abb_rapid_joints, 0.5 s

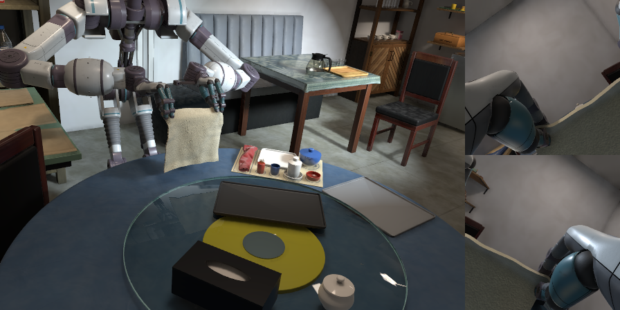R joints 82 48 -79 123 -15 -66 87, 761 -89 274, 71 8 -70, 70 7 72, 0, tips 22 50 152, 29 70 154, 6 68 153. L joints 63 43 -57 125 -19 -71 72, 750 117 278, 72 2 -70, -70 -2 -72, 0, tips 20 -46 154, 27 -64 155, 6 -61 155. Torso joints 483. Base. Camera 2048 -608 794, -76 48 -43, 49 86 9
T_ROB_R: MoveAbsJ [82.1,48.3,-79.2,122.5,-15.4,-66.4,86.6], vmax, fine, tool0;
T_ROB_R: g_MoveTo 0.0;
T_ROB_R: Set_thumb [22.1,50.2,151.8];
T_ROB_R: Set_index [29.5,70.2,154.2];
T_ROB_R: Set_middle [6.3,67.9,152.8];
T_ROB_L: MoveAbsJ [62.9,43.1,-56.9,124.6,-18.7,-71.4,72.3], vmax, fine, tool0;
T_ROB_L: g_MoveTo 0.0;
T_ROB_L: Set_thumb [19.6,-45.6,154.4];
T_ROB_L: Set_index [27.0,-63.7,155.0];
T_ROB_L: Set_middle [5.9,-60.9,154.8];
Set_torso [482.7];
Set_base [0.0,0.0,0.0];

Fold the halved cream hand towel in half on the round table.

T_ROB_R: MoveAbsJ [79.7,48.6,-80.6,122.3,-19.2,-66.3,88.9], vmax, fine, tool0;
T_ROB_R: Set_thumb [23.5,66.6,145.7];
T_ROB_R: Set_index [29.3,57.9,149.8];
T_ROB_R: Set_middle [5.8,65.4,151.9];
T_ROB_L: MoveAbsJ [60.3,43.7,-58.0,124.3,-21.7,-70.4,74.6], vmax, fine, tool0;
T_ROB_L: g_MoveTo 0.4;
T_ROB_L: Set_thumb [23.4,-73.2,144.8];
T_ROB_L: Set_index [28.3,-46.7,148.5];
T_ROB_L: Set_middle [6.6,-53.4,151.1];
Set_base [0.1,0.2,0.0];
